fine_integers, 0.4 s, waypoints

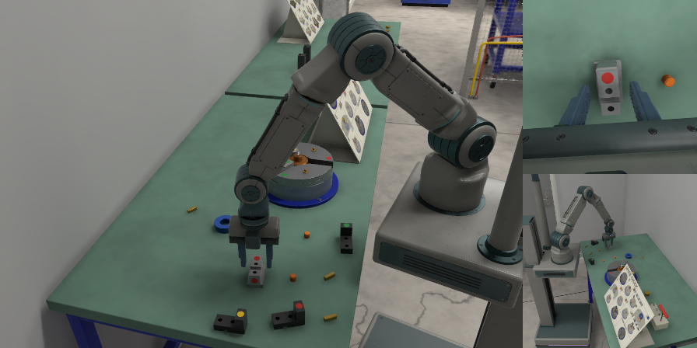R 409 337 888, 0 1 -100, -91 -42 0, 50. Base. Camera -47 1029 1679, 44 -71 -55, -86 -51 -4
40926,33689,88823,-26457,16871,72,4995,0,0,0

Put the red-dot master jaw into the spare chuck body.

40997,33808,88017,-26451,16846,75,4995,3,0,1
